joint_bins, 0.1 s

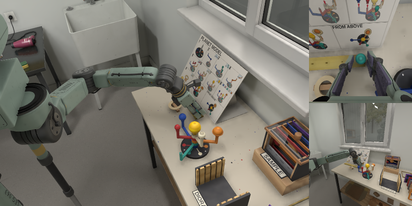R joints -78 73 85 113 -57 -77 141, 770 174 42, 50 5 -87, 9 -100 0, 37. Torso joints 528. Base. Camera 523 -578 801, 7 75 -66, 98 -19 -11

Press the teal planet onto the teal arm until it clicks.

128 128 128 128 128 128 128 40 128 128 128 128
